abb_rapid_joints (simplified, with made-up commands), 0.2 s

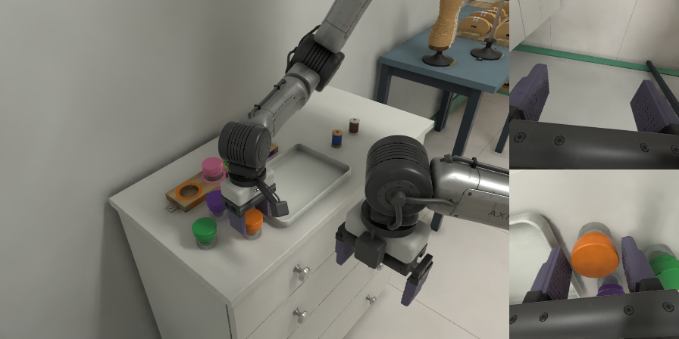R joints 7 26 -18 93 26 -91 110, 423 -301 49, 0 0 -100, 100 -3 0, 58. L joints 36 8 -60 88 34 -100 60, 448 -16 141, 0 0 -100, 0 100 0, 94. Torso joints 521. Base. Camera 823 136 618, -55 -57 -61, -69 72 -5
T_ROB_R: MoveAbsJ [6.6,25.7,-18.4,93.1,26.4,-91.5,109.7], v10, fine, tool0;
T_ROB_R: g_MoveTo 58.3;
T_ROB_L: MoveAbsJ [35.5,7.6,-59.9,88.3,34.4,-100.1,60.0], v10, fine, tool0;
T_ROB_L: g_MoveTo 94.0;
Set_torso [520.9];
Set_base [0.0,0.0,0.0];

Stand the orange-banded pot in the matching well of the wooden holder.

T_ROB_R: MoveAbsJ [6.7,25.7,-18.4,93.0,26.5,-91.4,109.6], v10, fine, tool0;
T_ROB_R: g_MoveTo 41.3;
Set_base [0.1,0.0,0.0];
